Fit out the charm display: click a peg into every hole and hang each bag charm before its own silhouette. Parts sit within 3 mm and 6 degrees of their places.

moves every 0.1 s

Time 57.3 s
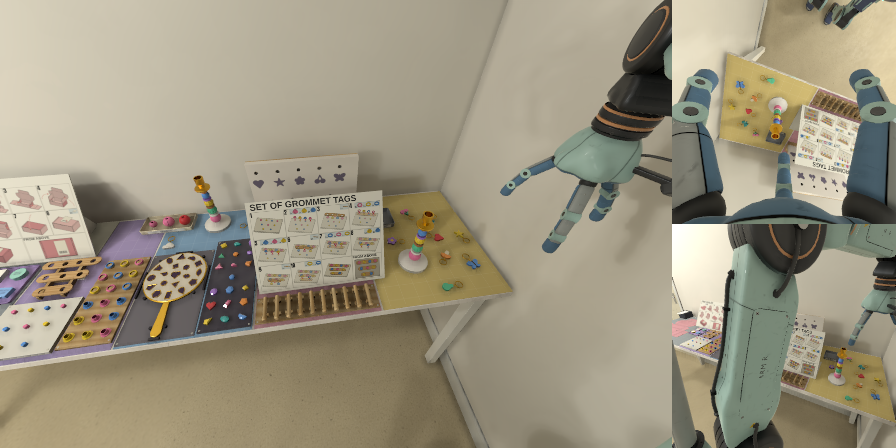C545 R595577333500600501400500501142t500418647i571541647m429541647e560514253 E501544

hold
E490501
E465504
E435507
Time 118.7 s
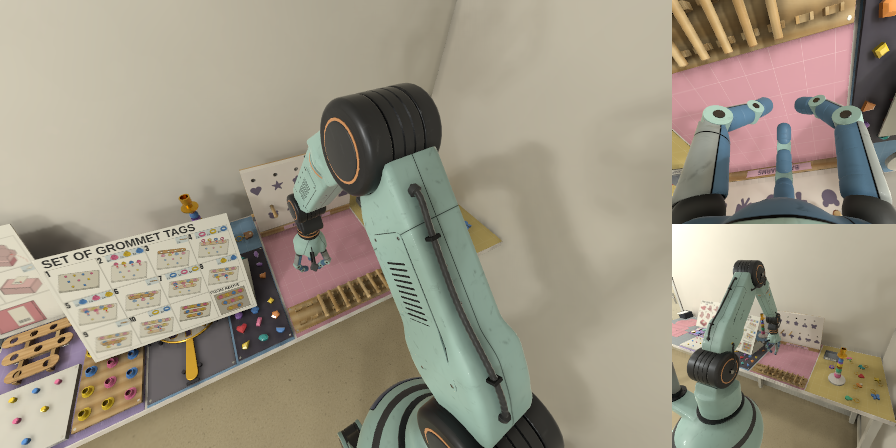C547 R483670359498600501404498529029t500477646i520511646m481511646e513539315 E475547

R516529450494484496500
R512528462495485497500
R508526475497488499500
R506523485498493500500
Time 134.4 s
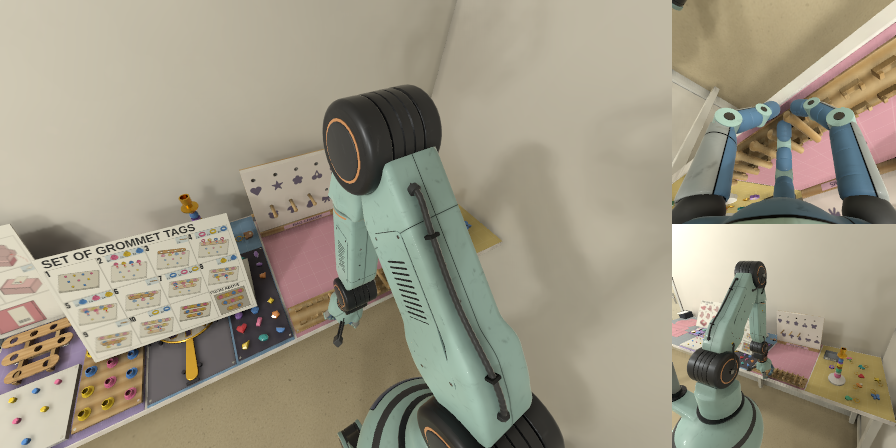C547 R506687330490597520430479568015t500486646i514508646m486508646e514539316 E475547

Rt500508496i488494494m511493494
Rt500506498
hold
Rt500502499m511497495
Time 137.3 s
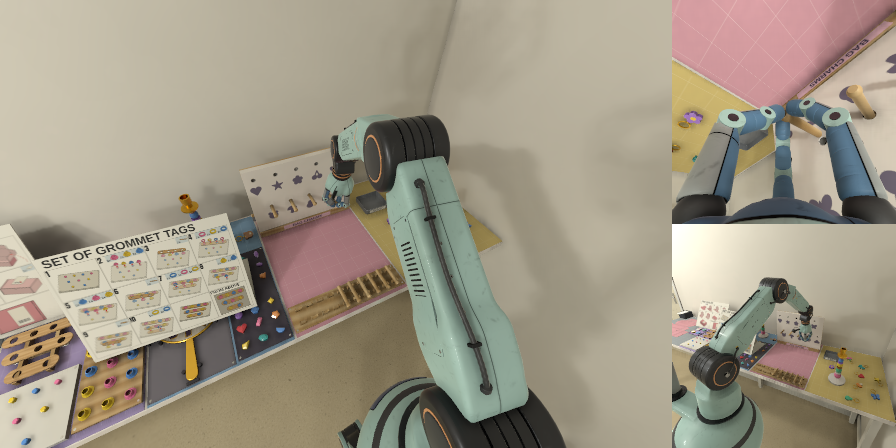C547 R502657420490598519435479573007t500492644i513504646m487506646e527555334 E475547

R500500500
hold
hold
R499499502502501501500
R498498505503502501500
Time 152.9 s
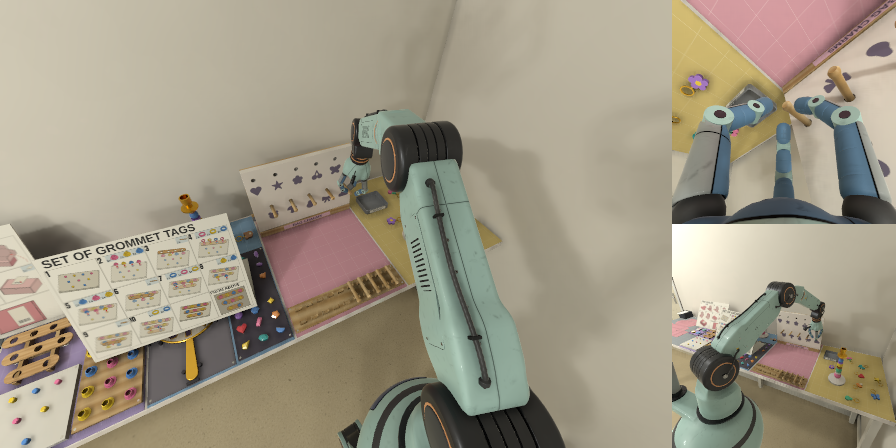C547 R516649430490597521430478568028t500477647i519511647m481511647e534558337 E475547

R498507465497488496500
R497514454495486495500
R497518446494486495500
R496520443494487496500
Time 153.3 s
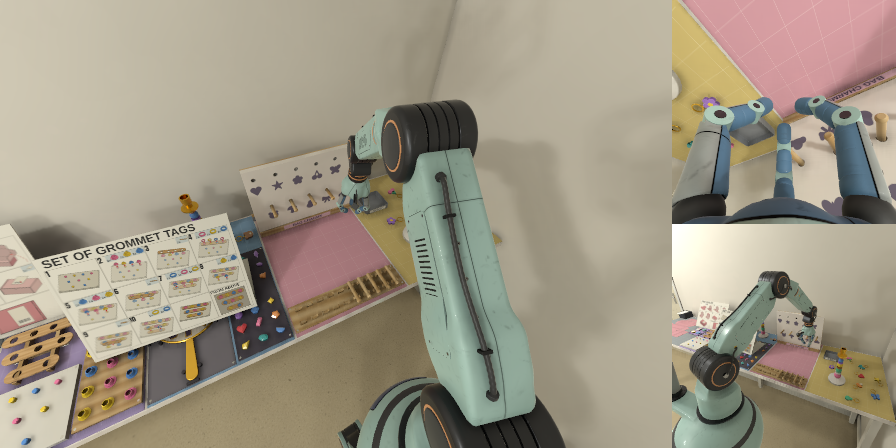C547 R514656409493599513416487553029t500477647i519511646m481511646e532548330 E475547

R496521441493487496500
R497521443493487496500
R497522443493486496500
R497522443493486497500
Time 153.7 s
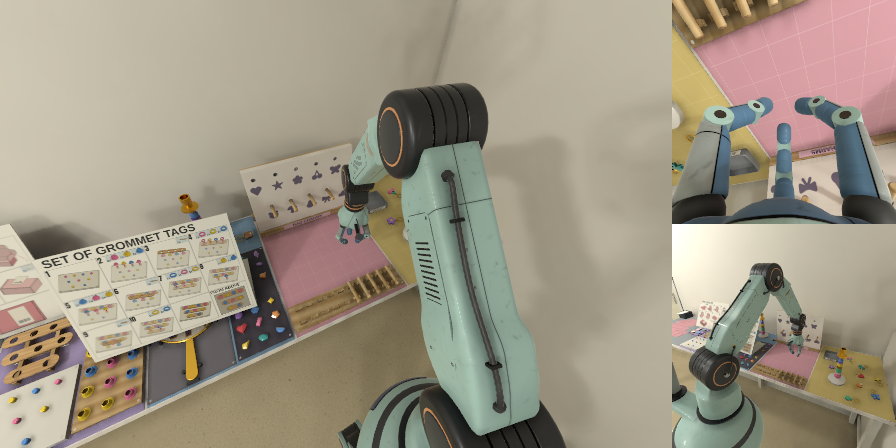C547 R513666383497600503407496536029t500477647i519511646m481511646e530541324 E475547

R497523444494486497500
R498525446494486497500
R498526450495486498500
R499526463497487499500
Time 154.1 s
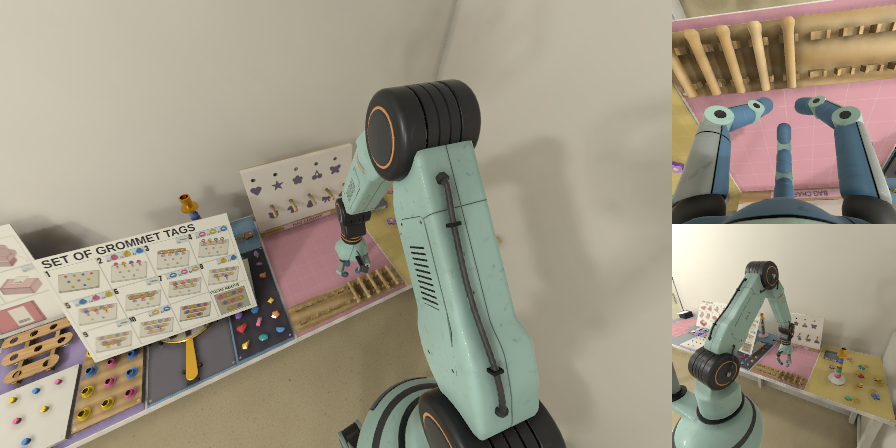C547 R513677361501600496401502516029t500477647i519511646m481511646e526539321 E475547

R500523477498489499500
R502520487499494499500
R503517492
R504510492
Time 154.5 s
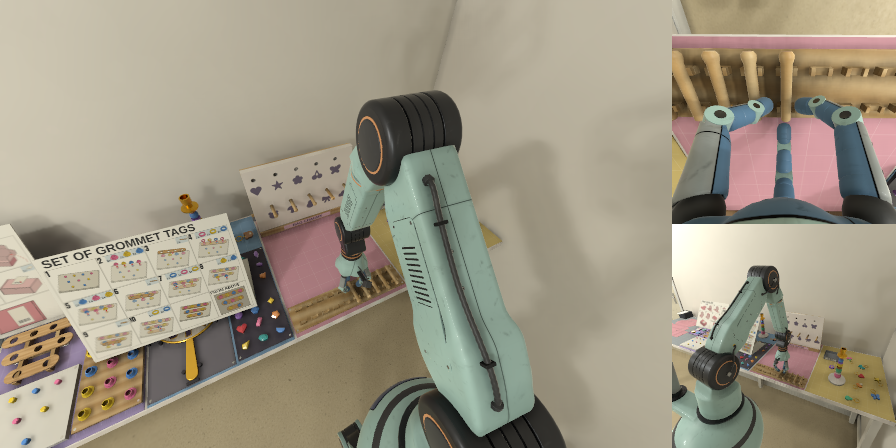C547 R514685355503600495400503508029t500477647i519511646m481511646e523543324 E475547

R504503491
R504494493501503500500
R504487496503506500500
R506487496505511501500
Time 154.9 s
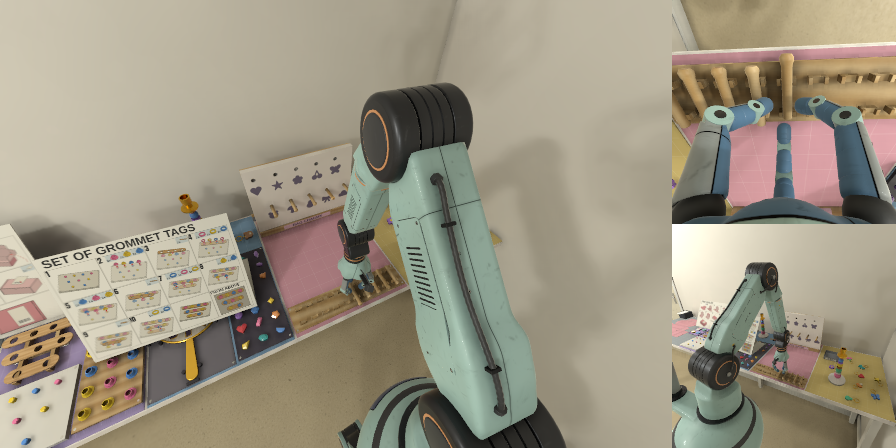C547 R516682352502600498401502515029t500477647i519511646m481511646e525541322 E475547

R509493492506516502500
R511497488508521503500
R511499485509524504500
R509500482509524506500
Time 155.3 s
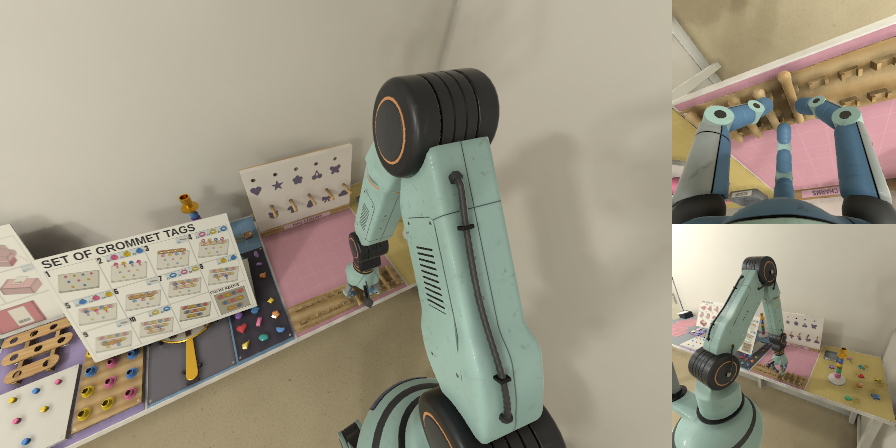C547 R520681347498599510411494545029t500477647i519511646m481511646e527536318 E475547

R506499482508523507500
R504498482506521508500
R502500483504517508500
R502506487502510506500
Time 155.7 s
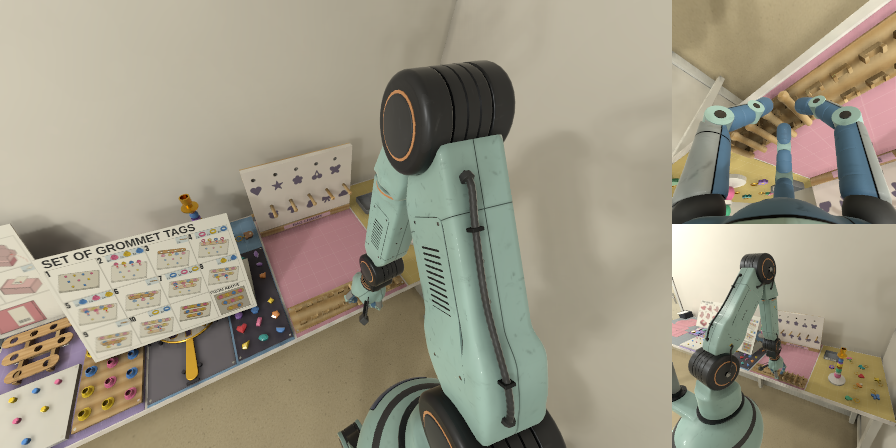C547 R522681340492598520429480567029t500477647i519511646m481511646e529534316 E475547

R503511491
R502509495
hold
hold
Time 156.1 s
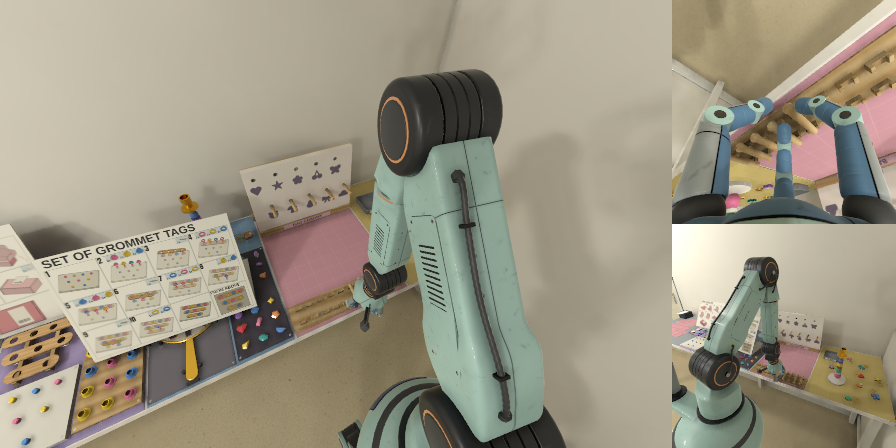C547 R522684338491597521430479568029t500477647i519511646m481511646e529536319 E475547

hold
R500504501500501500500
R499508501
R499509500
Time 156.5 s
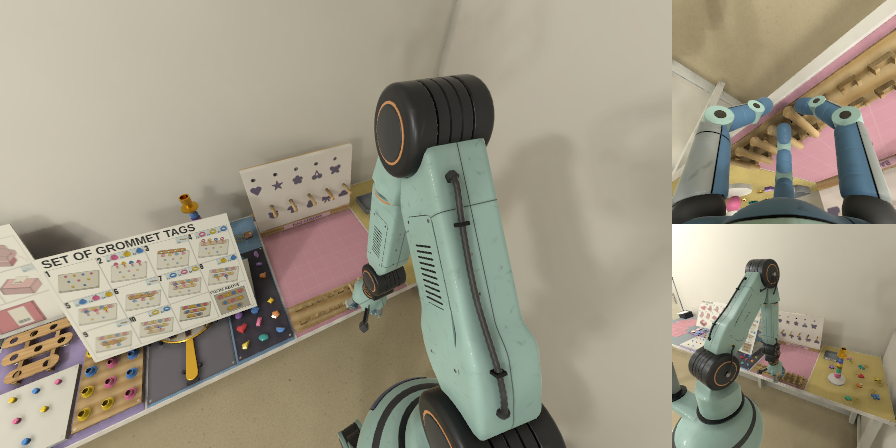C547 R522686338491597521430479569029t500477647i519511646m481511646e528538320 E475547

R500506500
R500503500
R500501500
hold
Rt500507500i495497500m505497500
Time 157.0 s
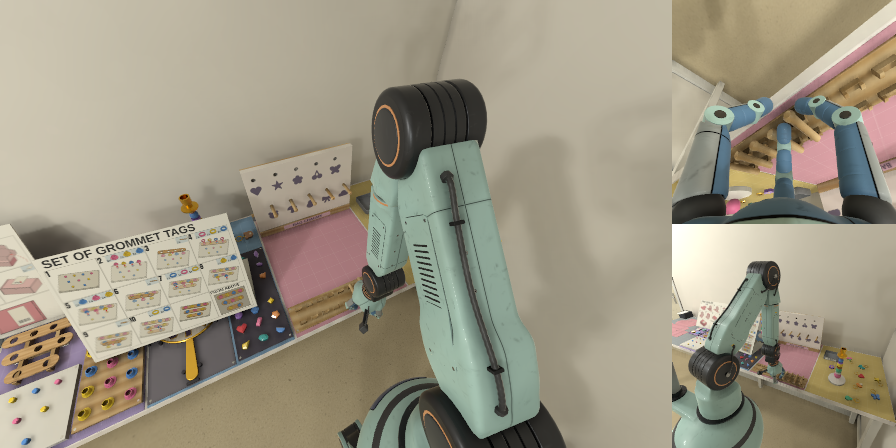C547 R522687338491597521430479569028t500478647i519511646m481511646e528539322 E475547

Rt500504499i499499499m501499499
Rt500505498i494496498m506496498
Rt500505500i496498500m504498500
Rt500504501i498499501m503499501
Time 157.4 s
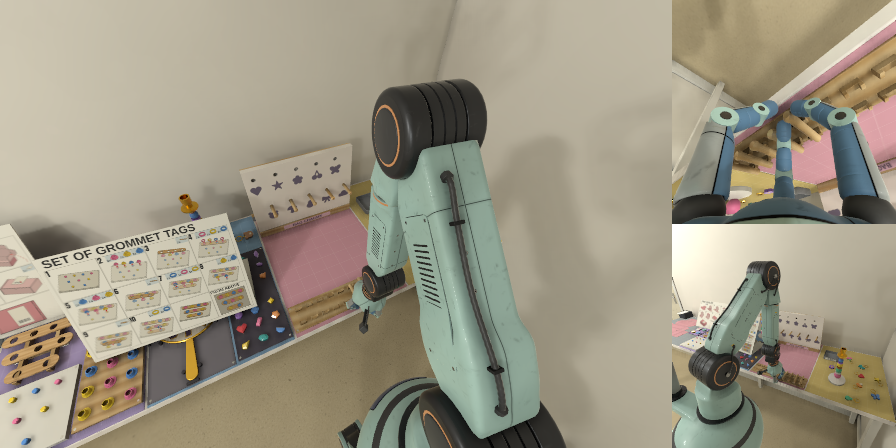C547 R522687338491597521430479569016t500485646i515508646m485508646e528539322 E475547

Rt500503501i498499501m500500501
Rt500500499i499499500m501500500
Rt500503498i495497497m505497497
Rt500506497i491495495m509495495
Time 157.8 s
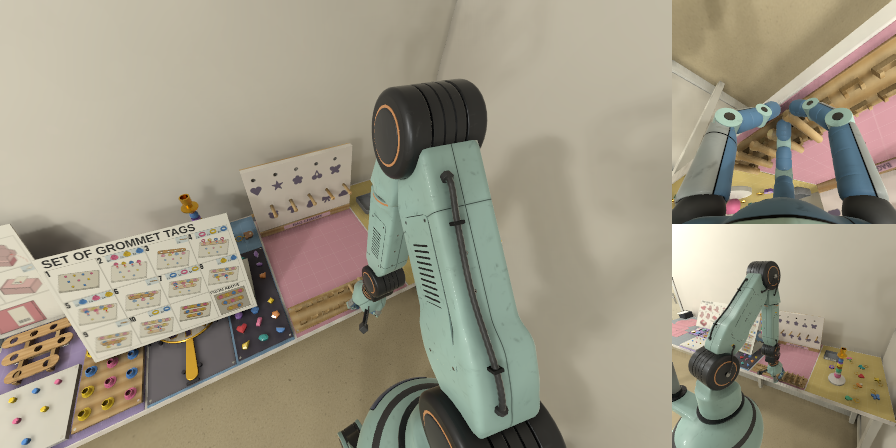C547 R522687338491597521430479569013t500487645i514507646m486507646e528539322 E475547

Rt500507496i490495494m511494494
Rt500505497i490496495
Rt500503499
hold
hold
Rt500502499
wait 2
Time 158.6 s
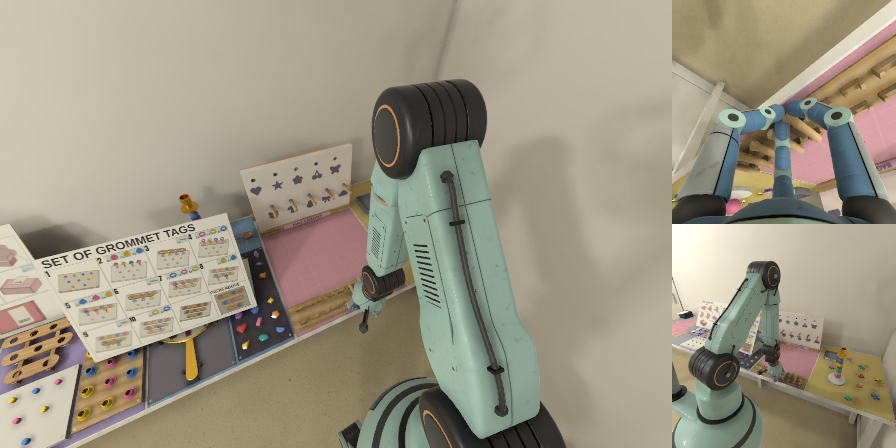C547 R522687338491597521430479569008t500492644i513505645m487505645e528539322 E475547

R500493500
R499485502
R497478507500500499500
R493473513500501498500
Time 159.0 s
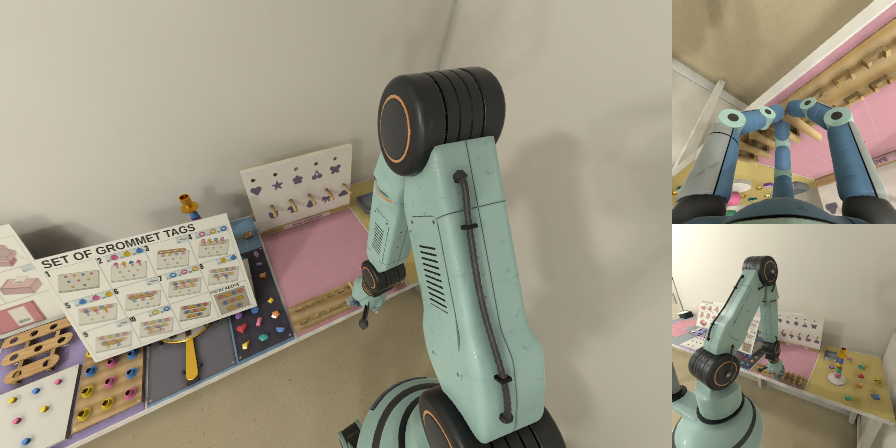C547 R521681340491597521430479569008t500492644i513505645m487505645e529534316 E475547

R485469519
R477467523499501498500
R468466527498501498500
R460467529498501499500
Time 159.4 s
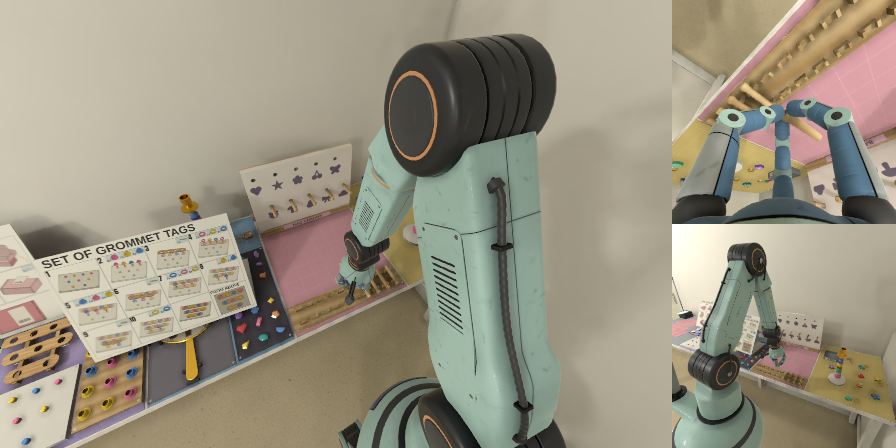C547 R514669348494598520431481570008t500492644i513505645m487505645e528526305 E475547

R455468530498501499500i490498496
R454469529
R454470528499501500500m511498495
R454470528499501501500
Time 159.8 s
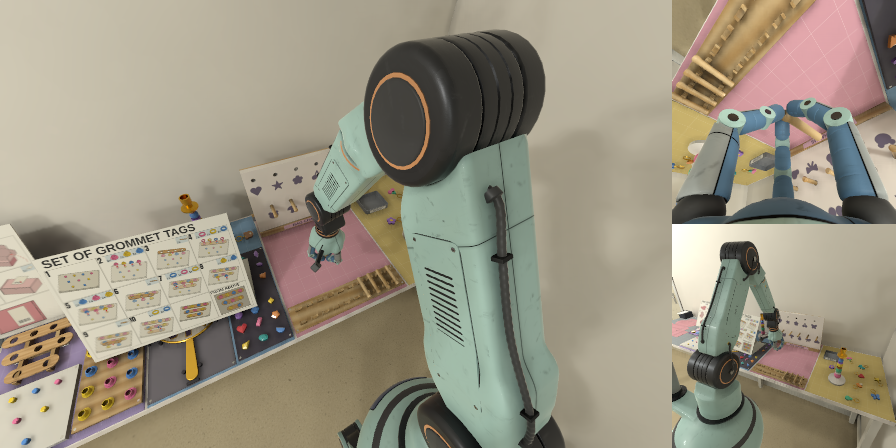C547 R492653361496598517432485572008t500492644i513505645m487505645e523526302 E475547

R453470528499501501500
R454471527499501501500
R454471527499501501500
R454471528499502501500m510497495
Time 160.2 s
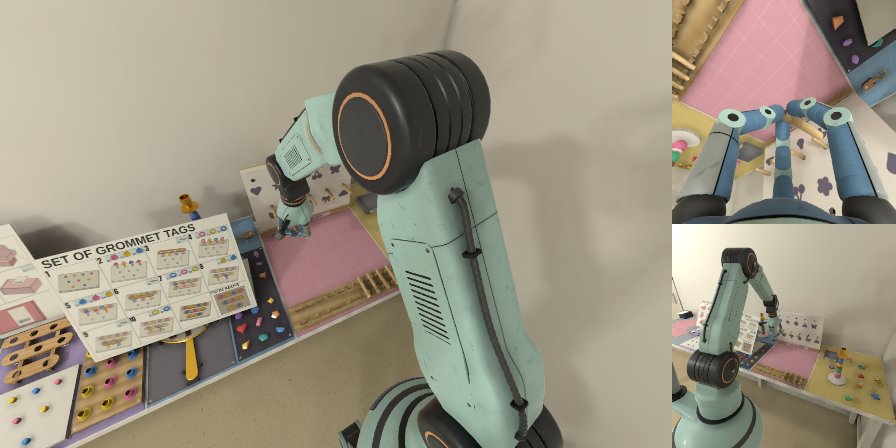C547 R471640373495599515433486573008t500492644i513505645m487506645e516530305 E475547

R453471529500502502500
R455473529
R460477530501501502500
R467482529501502502500i490499495
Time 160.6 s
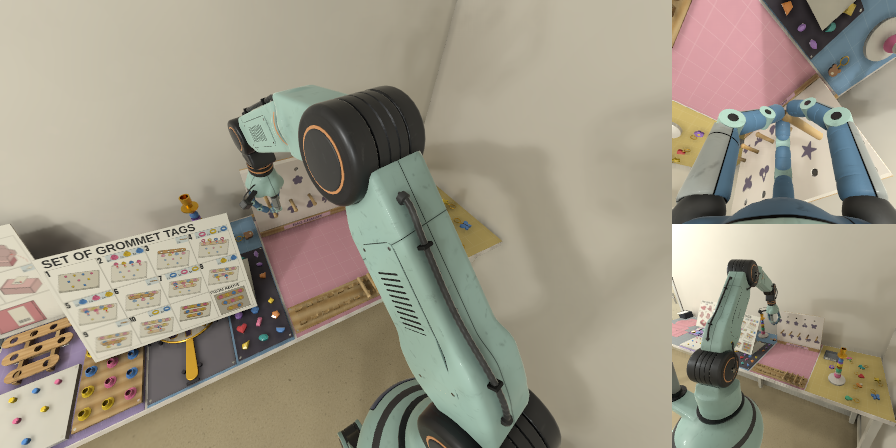C547 R452628385494599514435485575008t500492644i513505645m487506645e507540312 E475547

R478489523t500501499
R487495516501501501500
R494498508501501501500
hold
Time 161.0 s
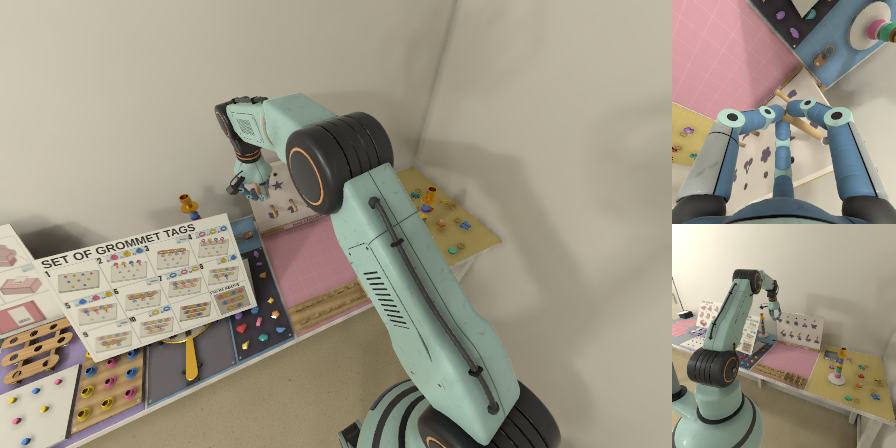C547 R445625392493599515437484576008t500492643i513505645m487506645e503547316 E475547

Ri490499496
hold
R500500501501500501500
R498500504502500501500
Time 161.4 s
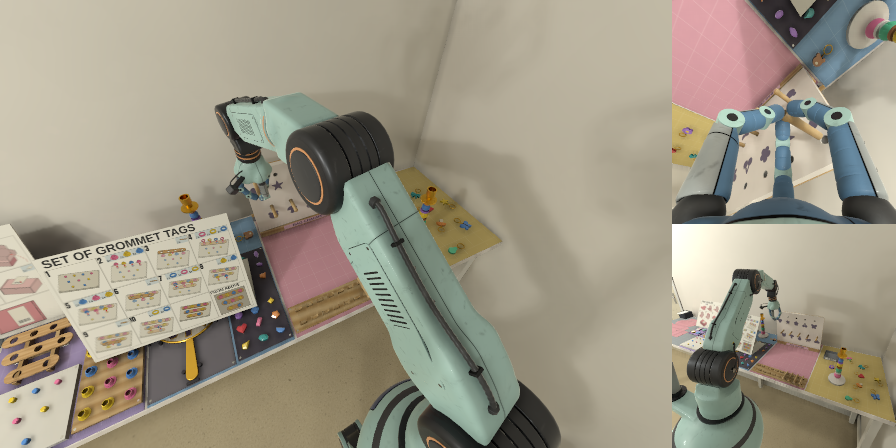C547 R445625393492598516437483576008t500492643i513505645m487505645e503547316 E475547

R496499506502500501500i489499496
R495500506t500501500
R496500506501500500500
hold
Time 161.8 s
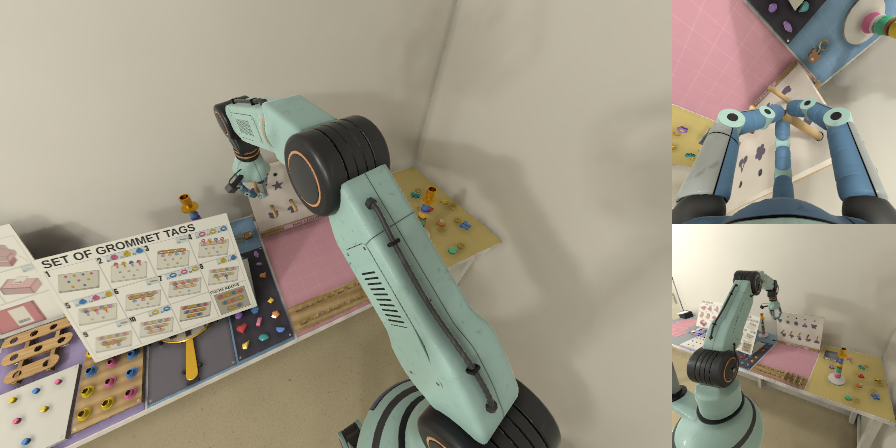C547 R443625395491598518437481575008t500492644i513505645m487505645e502549317 E475547

R500500501m510497495
hold
Ri489499495
R500500501
R499500502
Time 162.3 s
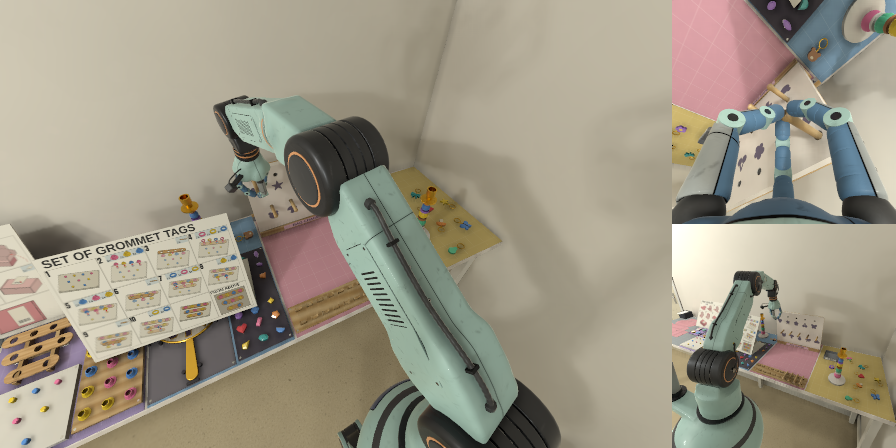C547 R443625396491598518437480575008t500492644i512505645m487505645e502549317 E475547

R498500504
hold
hold
hold
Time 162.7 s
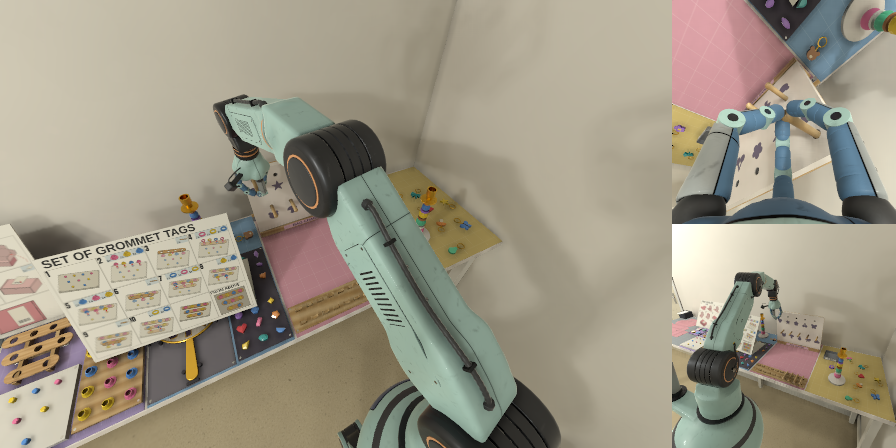C547 R443625397491598518437480575008t500492644i512505645m487505645e501550318 E475547

R499500503t500503499i487498494m512495494
R497499506t500507496i482495490m517493490
R495499509m518492490
R495499510i482495490
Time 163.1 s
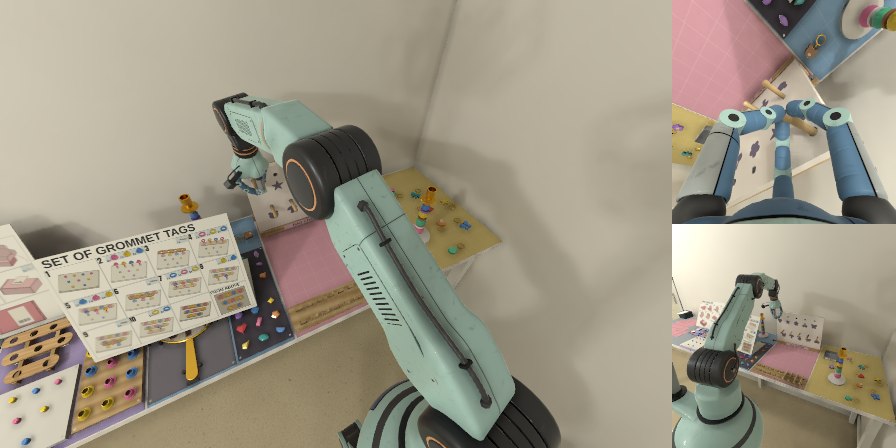C547 R442624399491598518437481575006t500492644i512504645m487504645e500554320 E475547

R496499509t500507496i482497490m518494490
R496499510t500510495i482499491m517497491
Rt500510495
Ri485499493m515499493
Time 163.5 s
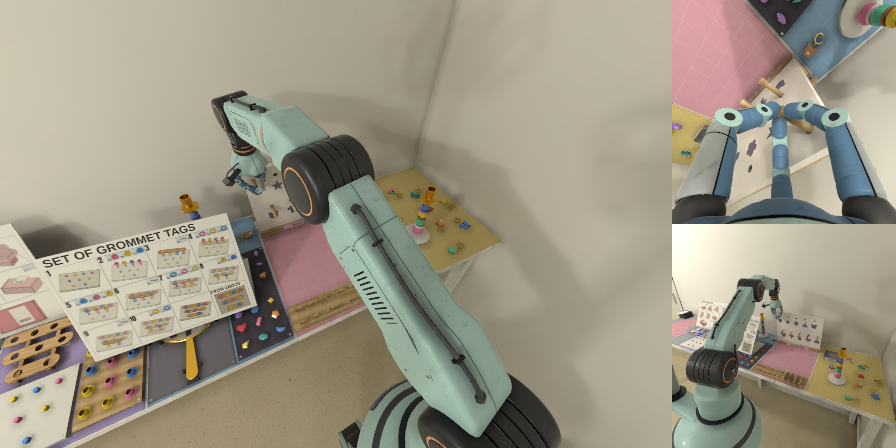C547 R441624401492598517437481575007t500486646i509504643m489500644e499557322 E475547

Rt500514493i488494493m515498492
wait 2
R499501502
R501500499t500511494i490496495m511498494
R502498497t500503498i497498498m504499498
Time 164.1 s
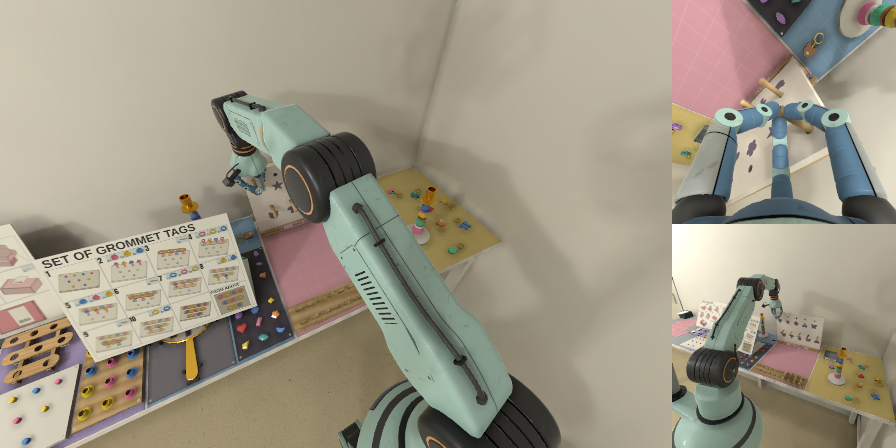C547 R441624400491598518437481575006t500487646i509504643m489500644e499555321 E475547

R503497496t500498501i501499500m499499500
R502497496t500495501i503500500m497501500
Rt500494501i503500500
Ri503501500
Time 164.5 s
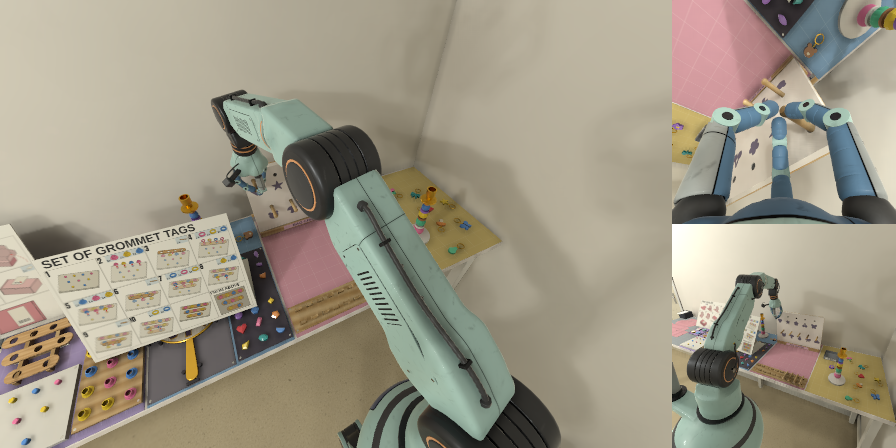C547 R441623399491598518437480575011t500483646i511504643m487501644e500553319 E475547

Rt500498500i503502501m497504501
Rt500499500i504504502m498506502
R500499500t500495500i507506502m495508502
R501494498i506505502m495507501
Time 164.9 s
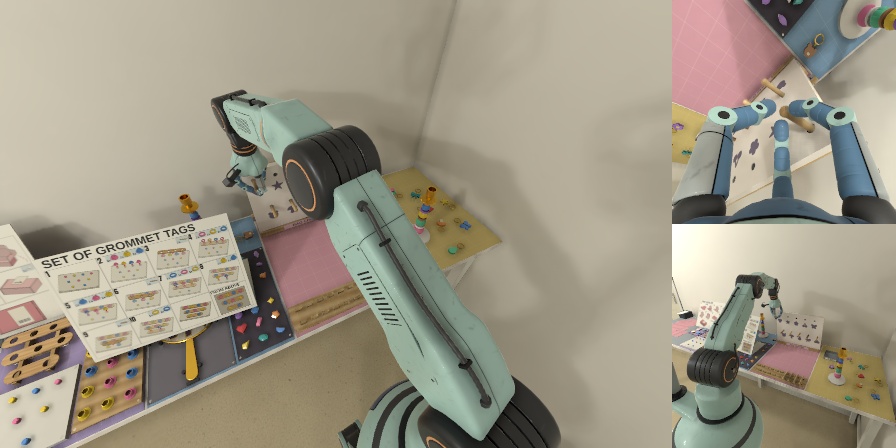C547 R441623399491598518437480575019t500481646i515508645m484506645e500553319 E475547

R503488497t500497500m497504501
R504488496500498500500m498502501
R506492495500496500500
R514503491499492499500m500501500
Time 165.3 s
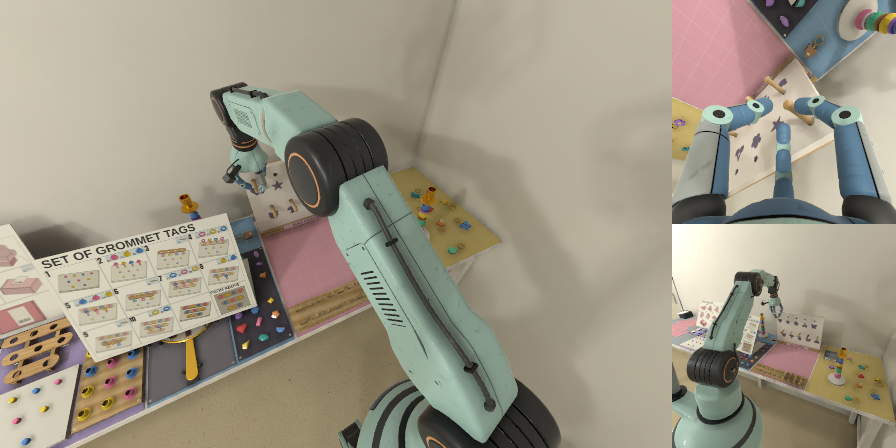C547 R443618397491598518435480573028t500477646i519511646m480511647e502549318 E475547

R524513487498489498500
R535523484496487497500
R543530482495487495500
R546533481494488495500
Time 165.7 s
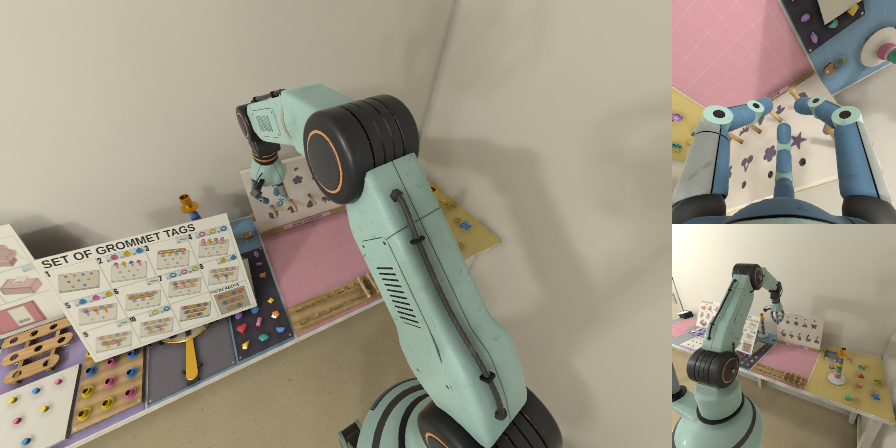C547 R455626391492599513423485563028t500477646i519511646m481511646e510541315 E475547

R546533480495489496500
R546533480495489496500
R546533480495489496500
R546533480496489497500
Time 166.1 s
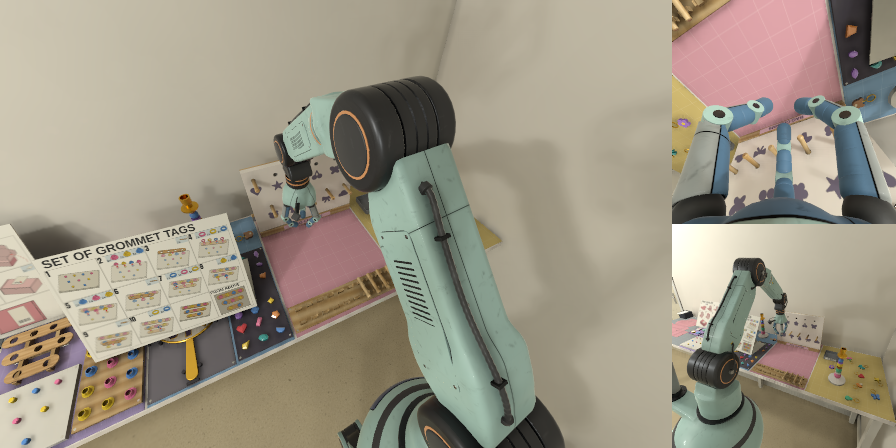C547 R478643381497600504412495547028t500477646i519511646m481511646e517536314 E475547

R547533479496490497500
R547533479496490497500
R545534479496489497500
R544534478497489498500
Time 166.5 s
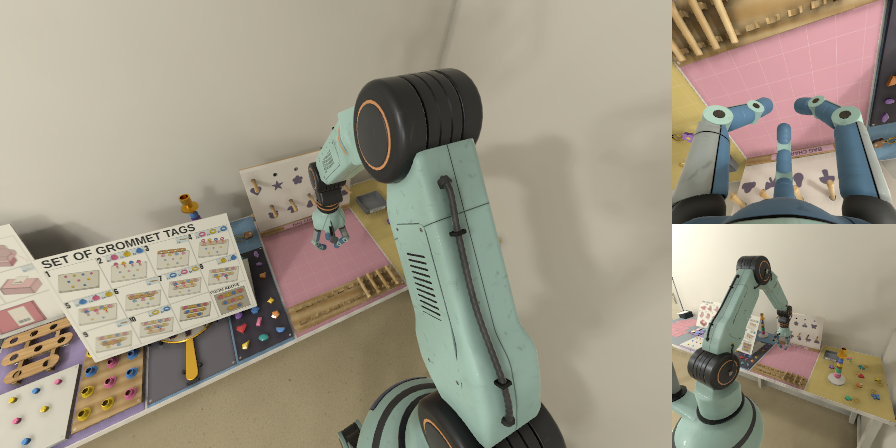C547 R499658372500600498405501533028t500477646i519511646m481511646e523535315 E475547

R544535478497489498500
R541536479497489499500
R537538480498489499500
R526534485499490500500
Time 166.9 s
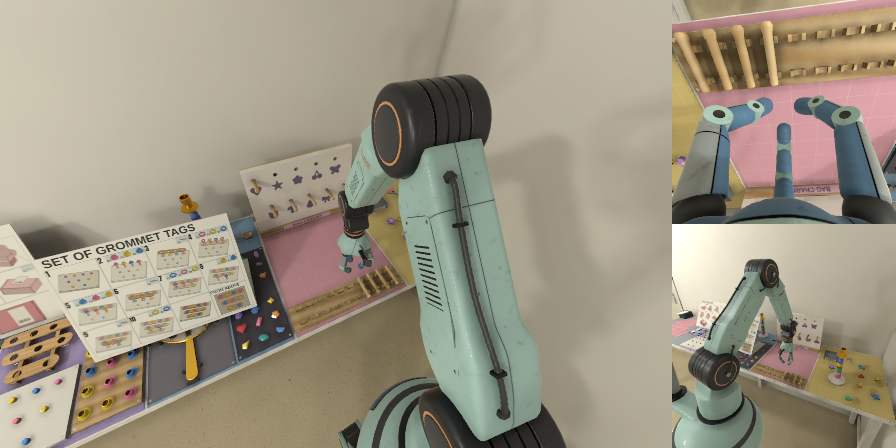C547 R517674363502600495401503516028t500477646i519511646m481511646e528539321 E475547

R516530489500492500500
R508524492500495500500
R504518493
R503509492
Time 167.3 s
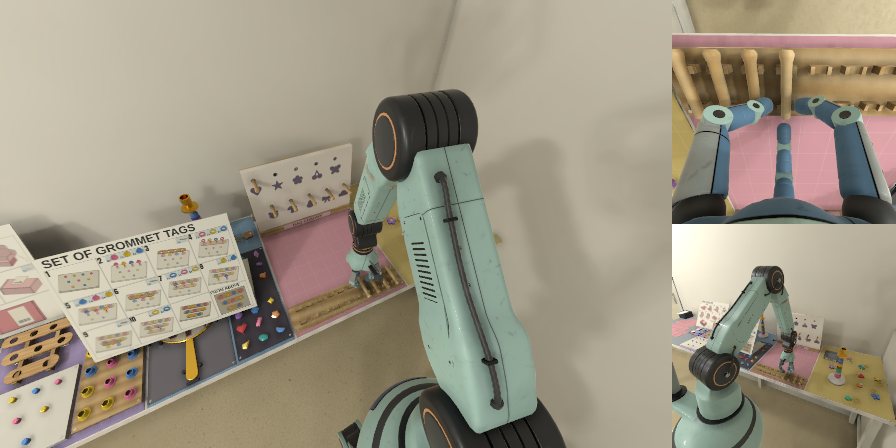C547 R522685359502600495400503508028t500477646i519511646m481511646e529544326 E475547

R504502491501501500500
R505493494502503499500
R506487497503506499500
R509488496505511500500
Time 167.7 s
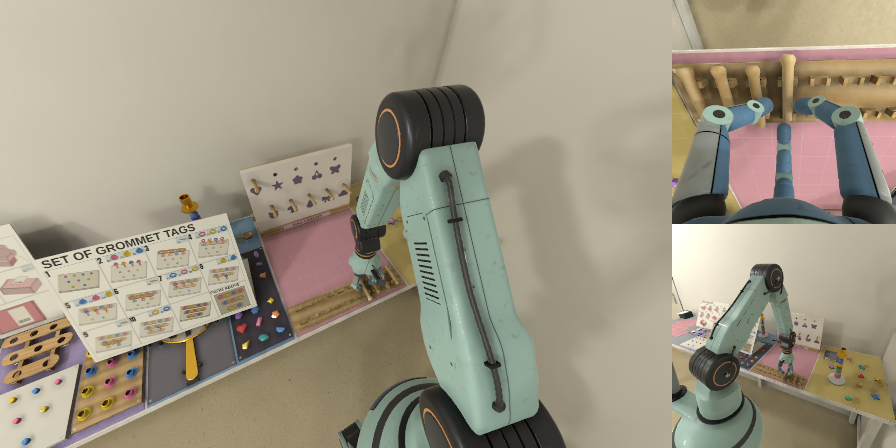C547 R524683357503600498401503513028t500477646i519511646m481511646e530541324 E475547

R512493493507516500500
R513497490509520501500
R513499486510523503500
R509499483510525506500
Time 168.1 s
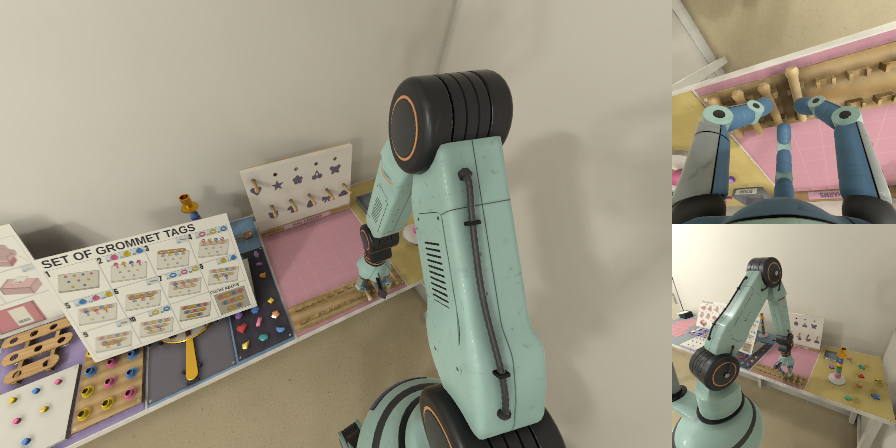C547 R529681353502600508407499536028t500477646i519511646m481511646e533536320 E475547

R504499480509524509500
R501499481506521509500
R499501482503516509500
R499506485501510507500
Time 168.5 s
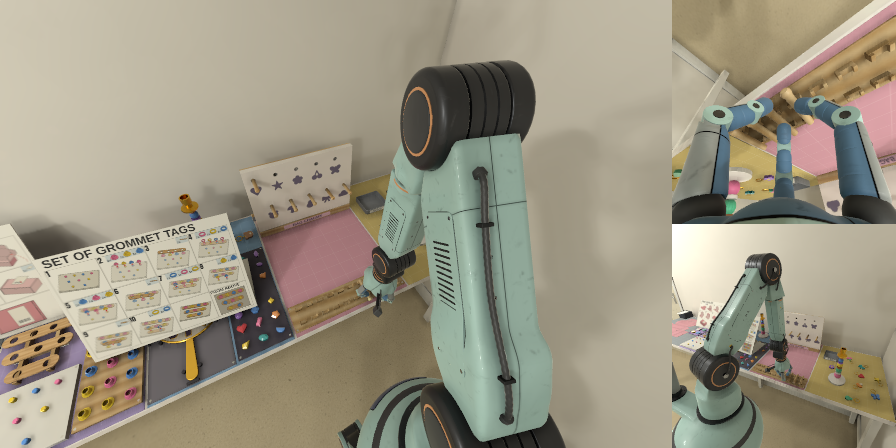C547 R530681345493598520427481566028t500477646i519511646m481511646e535534318 E475547

R501511490500504504500
R502509495
hold
hold
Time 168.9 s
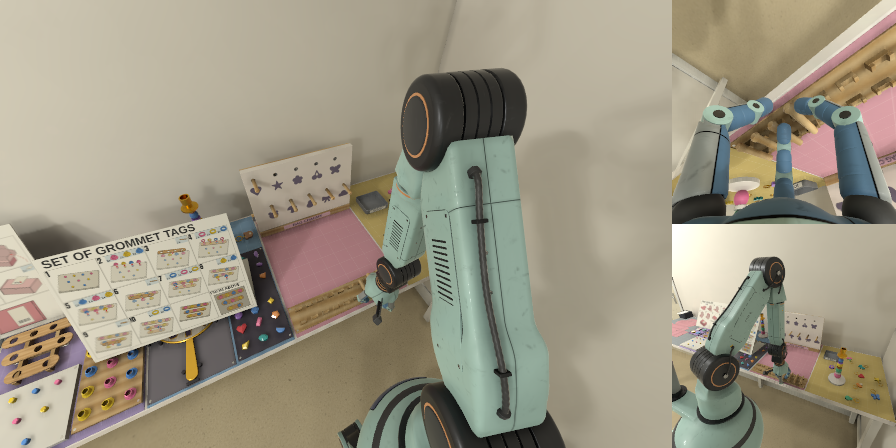C547 R531684342491597521430479569028t500477646i519511646m481511646e536536320 E475547

R499504500
R499509501500501500500
R499509501
R499506500
